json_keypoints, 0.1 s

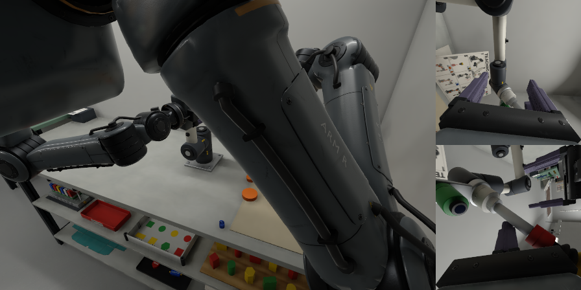R 446 -144 452, 49 85 -17, -87 50 0, 0. L 419 -42 376, 99 -14 3, -4 -8 100, 84. Base. Camera -113 -387 585, 74 44 -51, 49 -87 -5
{"right": {"points": [386.4, -246.3, 473.1, 454.4, -149.1, 452.2, 437.1, -139.0, 452.2]}, "left": {"points": [300.3, -25.2, 372.7, 417.1, -46.3, 427.6, 421.0, -38.0, 324.0]}, "base": [0.0, 0.0, 0.000]}

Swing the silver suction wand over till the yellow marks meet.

{"right": {"points": [364.9, -248.9, 449.1, 432.4, -151.5, 428.2, 415.1, -141.5, 428.2]}, "left": {"points": [299.6, -25.1, 372.5, 416.4, -46.2, 427.4, 420.4, -37.8, 323.8]}, "base": [0.2, 0.0, 0.000]}
